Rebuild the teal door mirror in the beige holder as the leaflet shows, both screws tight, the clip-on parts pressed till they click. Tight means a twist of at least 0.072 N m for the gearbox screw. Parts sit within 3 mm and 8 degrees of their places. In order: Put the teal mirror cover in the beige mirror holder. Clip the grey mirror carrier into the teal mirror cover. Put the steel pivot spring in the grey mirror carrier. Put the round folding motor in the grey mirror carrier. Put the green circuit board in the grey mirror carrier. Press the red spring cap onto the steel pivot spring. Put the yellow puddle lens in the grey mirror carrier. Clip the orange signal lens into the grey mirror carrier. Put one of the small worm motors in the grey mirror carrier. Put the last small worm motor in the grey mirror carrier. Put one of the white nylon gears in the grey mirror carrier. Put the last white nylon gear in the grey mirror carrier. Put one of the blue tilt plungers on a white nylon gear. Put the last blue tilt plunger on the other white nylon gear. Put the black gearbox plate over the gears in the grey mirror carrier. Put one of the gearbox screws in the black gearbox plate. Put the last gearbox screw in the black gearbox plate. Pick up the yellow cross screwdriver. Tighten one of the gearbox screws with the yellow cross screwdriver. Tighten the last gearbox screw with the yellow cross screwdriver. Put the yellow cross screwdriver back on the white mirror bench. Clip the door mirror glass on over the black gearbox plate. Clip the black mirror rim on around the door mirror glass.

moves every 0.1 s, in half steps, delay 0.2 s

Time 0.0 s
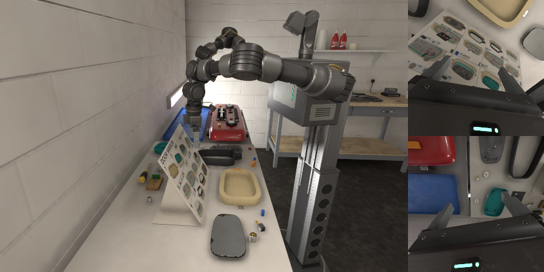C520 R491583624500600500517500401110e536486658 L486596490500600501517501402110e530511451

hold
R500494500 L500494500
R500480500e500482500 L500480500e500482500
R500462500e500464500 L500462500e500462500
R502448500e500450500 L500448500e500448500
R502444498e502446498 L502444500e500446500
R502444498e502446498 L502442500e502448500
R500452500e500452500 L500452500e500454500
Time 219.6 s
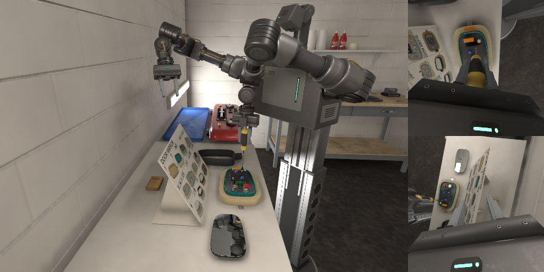C520 R462547498517585450405500468046e471499592 L543601504500600500594500467029e542495454

L500500500500372500500e497510493
L500500498500370500500
L500498498500370500500
L500498500500370502500
L500500500500370500500
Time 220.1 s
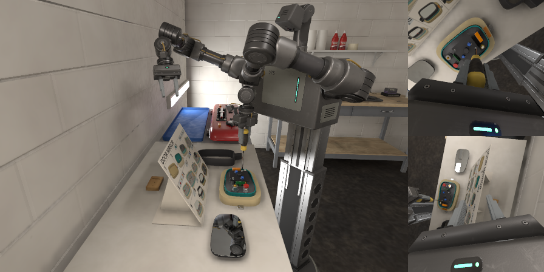C520 R462548498517585450405500468046e471499592 L542601504500600500575500566029e541498453

L500500498500372500500e497510495
L500500498502372500500
L502500498500370502500
L502500500500370500500
L502500500500370500500e497512495
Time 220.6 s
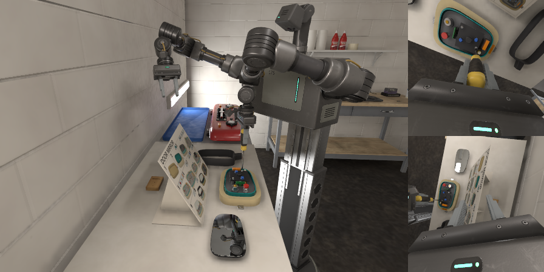C520 R462548498517585450405500468046e471498592 L542601503500600500478500597029e540501451

L500500500502372500500
L502500500502372502500
L502498498500370500500e498508498
L502500498500370500500
L502500500500378500500
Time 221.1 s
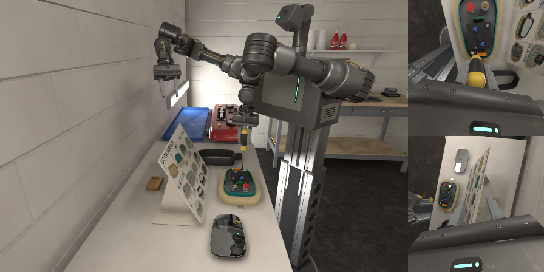C520 R462548498517585450405500468046e471499592 L542601504500600500404500527029e539504449

L502508502502418500500
L502516500500464500500
L500514500500492500500
L500508500
hold
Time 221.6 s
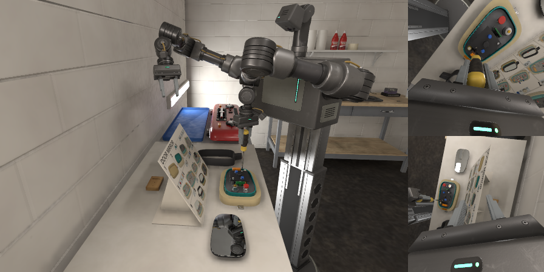C520 R462548498517585450405500468046e471499592 L543602503500600500413500450029e539507449

hold
hold
L498508500500548500500
L498508500500596500500e502492502
L498508500500626500500e503488507
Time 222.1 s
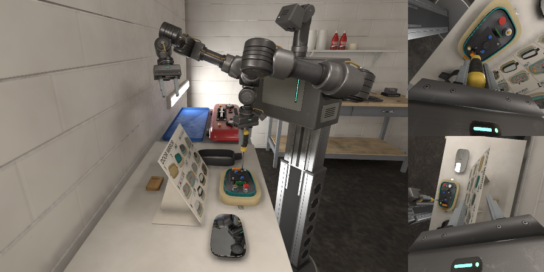C520 R462548498517585450405500468046e471499592 L543602503500600500413500451029e539507449

L498508500500630500500
L498508500500630500500
L498508500500632500500
L498508500500632500500
L500508500500632500500e502486509
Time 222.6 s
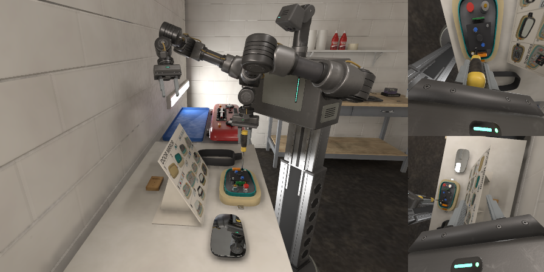C520 R462547498517585450405500468046e471499592 L542602503500600500412500547029e539505450

L500508500500632500500
L500508500500632500500
L500508502500634500500
L500508500500632500500
L500508500500632500500e502490509
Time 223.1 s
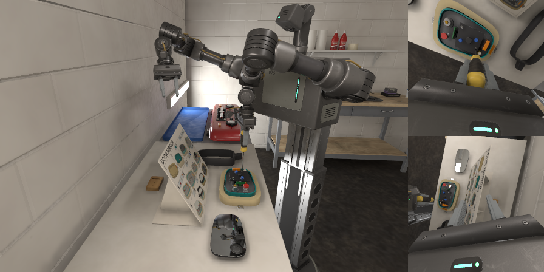C520 R462547498517585450405500468046e471499592 L542603504500600500499500600029e540501452

L500508500500632500500e502488509
L500508500500632500500e502490509
L500508500500632500500e502492511
L500508500500632500500e502492511
L500508500500632500500e502492511
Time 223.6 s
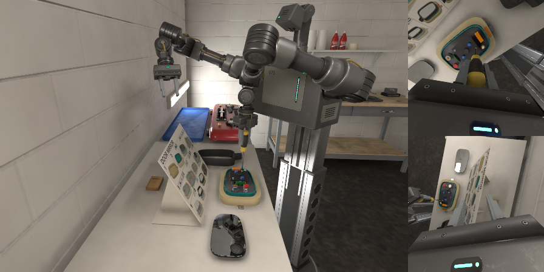C520 R462547498517585450405500468046e471499592 L542603504500600500587500549029e541498453

L500508500500634500500e502492509
L500508500500632500500e502494509
L500508500500632500500e504492513
L500506500500624500500e499502504
L500500500500586500500e497508493
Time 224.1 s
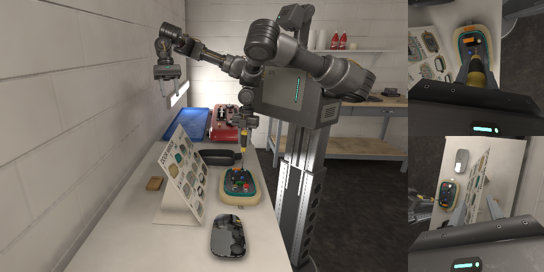C520 R462548498517585450405500468046e471499592 L542603504500600500584500446029e542495455

L500492500500530500500e497512485
L500490500500462500500
L502492500502410500500
L502498500502380500500
L502500500502372500500
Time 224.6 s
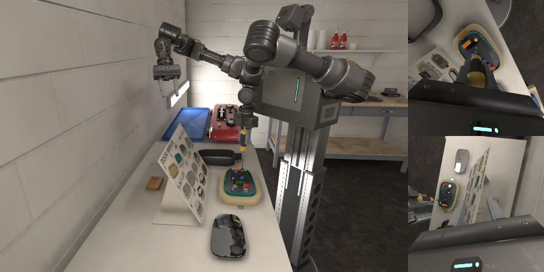C520 R462548498517585450405500468046e471499592 L542601504500600500565500424029e542495454

L498500500500370500500
L498498500500372500500e497508495
L498500500500372500500
L500500500500372502500
L500500500500370502500
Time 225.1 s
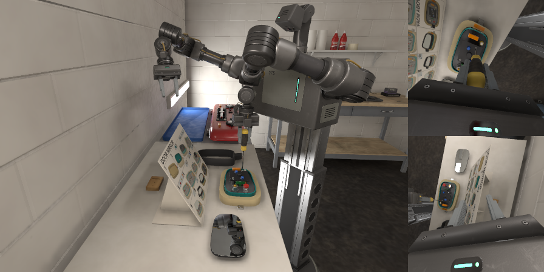C520 R462548498517585450405500468046e471499592 L542601504500600500598500519029e541499452

L502498500500370500500
L500500498502370500500e499510496
L500500498502372500500
L500500498500370500500
L500498500500368500500
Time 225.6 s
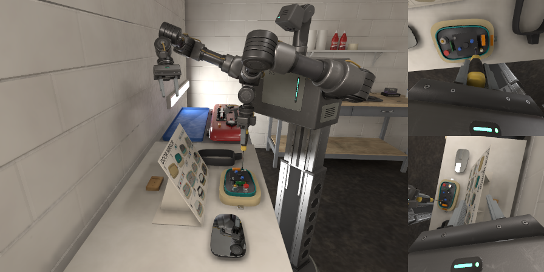C520 R462548498517585450405500468046e471499592 L542601504500600500531500595029e540502450

L500500500500370500500
L502500498500372502500
L502500498500372500500e498508498
L502500498500372500500e500494498
L502500500502370500500
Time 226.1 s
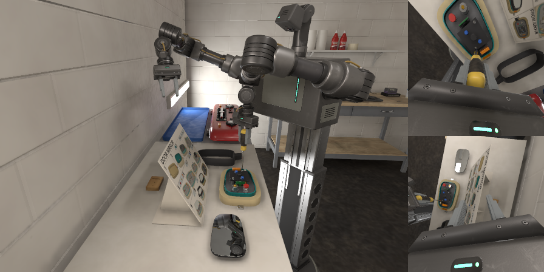C520 R462548498517585450405500468046e471499592 L542601503500600500431500572029e539505449

L502500500502370500500
L502500500502370500500e499508496
L500500500500378500500
L502508500500418500500
L502516500500462500500
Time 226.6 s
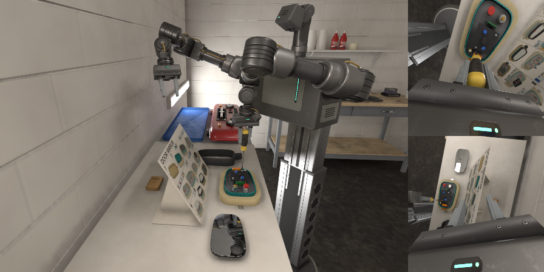C520 R462548498517585450405500468046e471499592 L542601503500600500403500474029e539507448

L502514500
hold
hold
hold
L498508498500548498500
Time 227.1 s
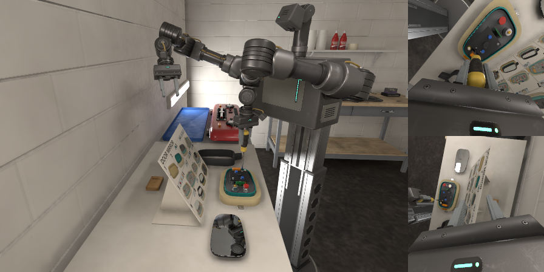C520 R462547498517585450405500468046e471499592 L543603504499600500414499450029e538508449

L498508498500596498500
L498508498500628498500
L498508500500630500500e501492504
L498508500500632500500e502488509
L500508500500634500500e502488511
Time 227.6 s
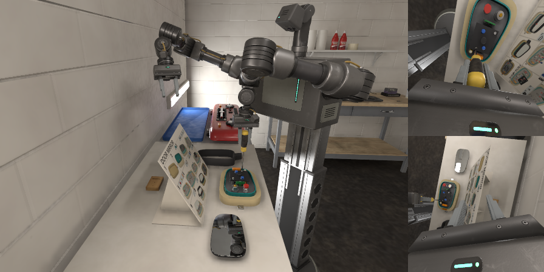C520 R462548498517585450405500468046e471499592 L542603503500600500400500506029e539507449

L500508500500632500500e502490509
L500508500500634500500
L500508500500632500500
L500508500500632500500
L500508500500632500500
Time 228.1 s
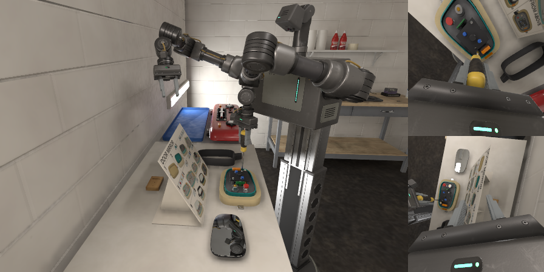C520 R462548499517585450405500468046e471499592 L542603503500600500458500591029e540503450

L500508500500634500500e502488511
L500508500500632500500e502488511
L500510500500634500500e502488511
L500510500500632500500
L500510500500630500500
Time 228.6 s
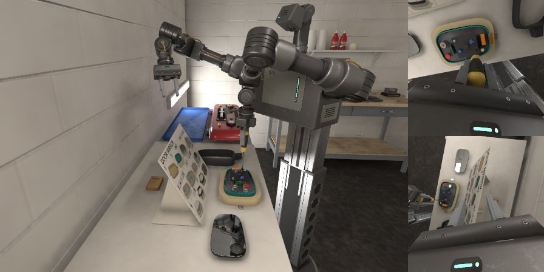C520 R462547498517585450405500468046e471498592 L542603504500600500560500580029e540500452

L500510500500630500500
L500510500500632500500
L500510500500632500500e502490509
L500510500500632498500e504488511
L500510500500632498500
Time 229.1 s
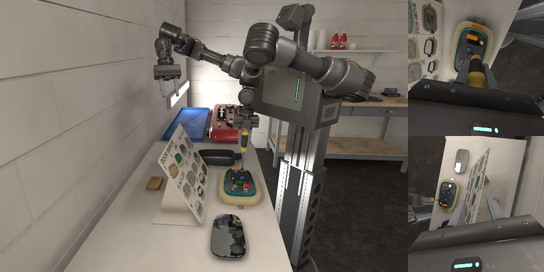C520 R462547498517585450405500468046e471499592 L542603504500600500599500486029e541497454

L500508500500624500500
L502500500500586500500
L500492500500532500500
L500490500500464500500
L500492500500410500500
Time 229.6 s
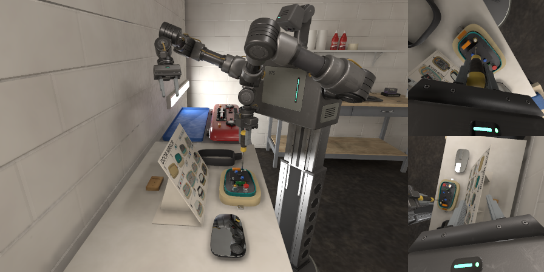C520 R462548498517585450405500468046e471499592 L542603504500600500552500414029e542494456

L502498500502380500500
L502500500502372500500e497508493
L500500500500372500500
L500500500500370500500
L500500500500372502500
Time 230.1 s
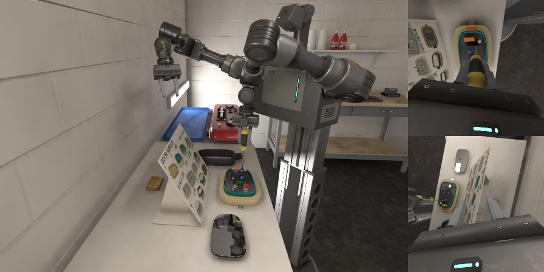C520 R462547498517585450405500468046e471499592 L543602504500600500597500477029e542495454

L500500500500370502500
L500500498500370500500
L500500500502372500500e498510491
L500500500502372500500
L500498500500370502500
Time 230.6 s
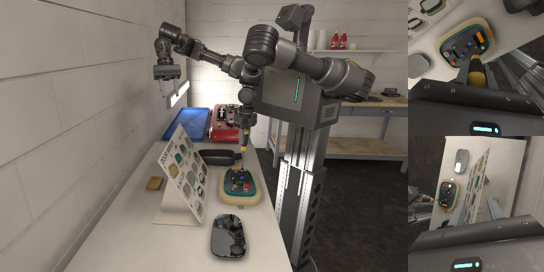C520 R462548498517585450405500468046e471499592 L542602504500600500567500574029e541499452

L500498500500370500500
L500500498500370500500
L500500498502370500500e497512493
L500500498500372500500
L502500498500372500500
